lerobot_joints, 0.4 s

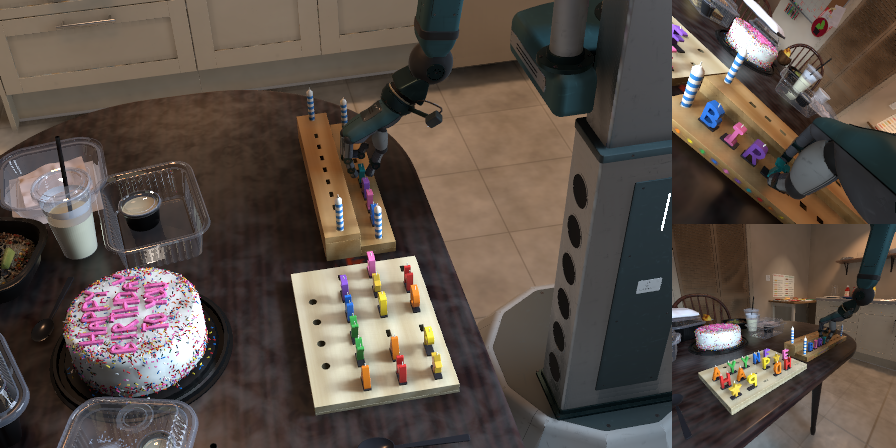R joints -90 48 124 -34 0, 46 493 53, 0 8 -100, 1 100 8, 4, tips 15 33 124, 15 60 126, 7 43 71. Torso joints 664. Base. Camera -1264 701 1016, 77 -9 -63, -16 -99 -6
{"j1.pos": -89.8, "j2.pos": 47.9, "j3.pos": 124.4, "j4.pos": -34.1, "j5.pos": 0.5, "grip.pos": 4, "thumb_x.pos": 15.0, "thumb_y.pos": 33.0, "thumb_z.pos": 124.4, "index_x.pos": 15.4, "index_y.pos": 60.1, "index_z.pos": 126.0, "middle_x.pos": 6.7, "middle_y.pos": 43.3, "middle_z.pos": 71.4, "t1.pos": 663.5, "forward.pos": 0.0, "left.pos": 0.0, "turn_left.pos": 0.0}

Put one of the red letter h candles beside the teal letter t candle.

{"j1.pos": -89.9, "j2.pos": 47.9, "j3.pos": 124.4, "j4.pos": -34.1, "j5.pos": 0.5, "grip.pos": 9, "thumb_x.pos": 15.0, "thumb_y.pos": 30.0, "thumb_z.pos": 124.5, "index_x.pos": 15.3, "index_y.pos": 64.2, "index_z.pos": 125.1, "middle_x.pos": 5.7, "middle_y.pos": 43.3, "middle_z.pos": 74.1, "t1.pos": 663.6, "forward.pos": 0.2, "left.pos": 0.0, "turn_left.pos": 0.0}
